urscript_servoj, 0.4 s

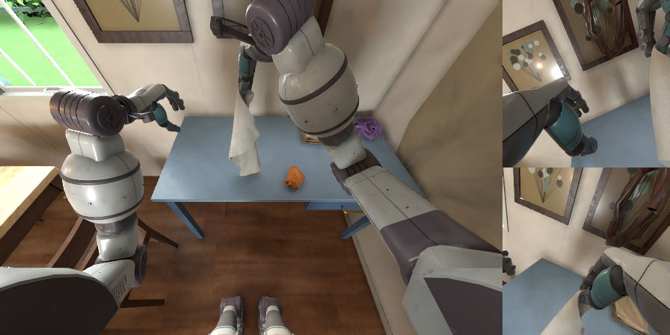R joints 61 15 -35 124 27 -113 55, 607 22 1292, 16 21 -96, 99 0 17, 0, tips 21 45 154, 29 66 155, 6 66 154. L joints 24 20 7 138 29 -91 18, 581 251 1203, 41 -21 -89, -91 0 -42, 60, tips 22 -18 153, 30 -98 155, 5 -98 155. Torso joints 570. Base. Head 0 52. Camera 99 0 1543, 61 0 -79, 0 -100 0
servoj([1.0686, 0.2624, -0.6138, 2.1630, 0.4690, -1.9779, 0.9616]) # right
rq_move(255) # right
set_thumb([0.021, 0.045, 0.154]) # right
set_index([0.029, 0.066, 0.155]) # right
set_middle([0.006, 0.066, 0.154]) # right
servoj([0.4182, 0.3567, 0.1307, 2.4004, 0.5072, -1.5866, 0.3081]) # left
rq_move(127) # left
set_thumb([0.022, -0.018, 0.153]) # left
set_index([0.030, -0.098, 0.155]) # left
set_middle([0.005, -0.098, 0.155]) # left
set_torso([0.570])
set_base([0.000, 0.000, 0.0000])
set_head([0.0011, 0.9085])

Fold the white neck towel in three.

servoj([1.0688, 0.2622, -0.6134, 2.1628, 0.4698, -1.9786, 0.9615]) # right
set_thumb([0.024, 0.066, 0.147]) # right
set_index([0.029, 0.052, 0.150]) # right
set_middle([0.006, 0.062, 0.152]) # right
set_thumb([0.021, -0.018, 0.153]) # left
set_index([0.030, -0.099, 0.155]) # left
set_middle([0.005, -0.099, 0.154]) # left
set_head([0.0031, 0.9085])
